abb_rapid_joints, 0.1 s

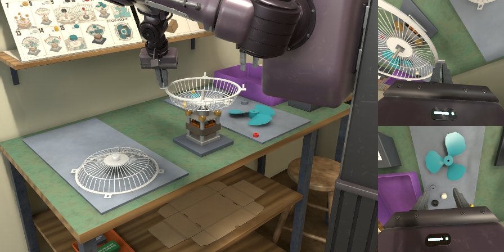R joints 119 74 -126 94 -82 7 123, 443 -458 194, 0 0 -100, 26 97 0, 60. L joints 107 19 -113 92 -47 10 -74, 542 -46 220, 18 -37 -91, 88 47 -2, 5. Torso joints 778. Base. Camera -218 866 589, 54 -74 -41, -81 -58 -1
T_ROB_R: MoveAbsJ [119.4,74.4,-125.8,94.1,-82.2,6.9,122.5], vmax, fine, tool0;
T_ROB_R: g_MoveTo 60.3;
T_ROB_L: MoveAbsJ [106.8,18.9,-112.7,92.0,-47.5,10.4,-73.5], vmax, fine, tool0;
T_ROB_L: g_MoveTo 5.0;
Set_torso [778.1];
Set_base [0.0,0.0,0.0];

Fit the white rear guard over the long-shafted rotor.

T_ROB_L: MoveAbsJ [106.1,18.9,-112.9,91.5,-46.9,10.3,-73.9], vmax, fine, tool0;
T_ROB_L: g_MoveTo 0.0;
